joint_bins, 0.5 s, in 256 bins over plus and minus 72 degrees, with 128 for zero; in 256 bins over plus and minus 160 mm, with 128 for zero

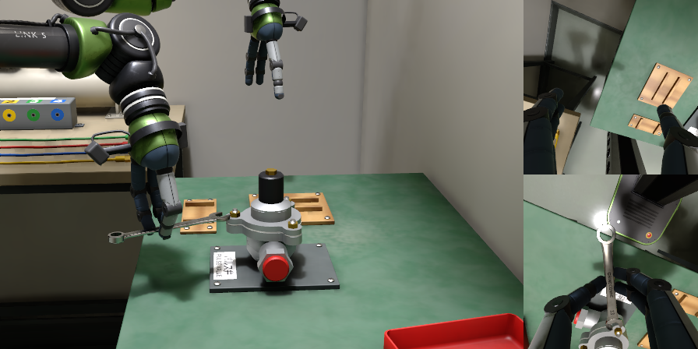R joints -38 -26 108 -40 -89 -75, 285 -151 98, 4 2 -100, -46 89 0, 7, tips 0 -14 144, 12 11 146, -12 10 146. L joints 26 3 99 41 -106 90, 459 324 192, 0 -1 -100, 26 -97 1, 126, tips 0 75 145, 12 -73 147, -12 -74 147. Torso joints 815. Base. Camera 366 -1021 457, 6 95 -32, 100 -6 0

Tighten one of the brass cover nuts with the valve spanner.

133 127 129 126 139 117 0 128 128 128 128 128 128 128 128 128 128 128 128 128 128 128 255 128 128 128 128 128 128 128 128 128 128 128 128 128
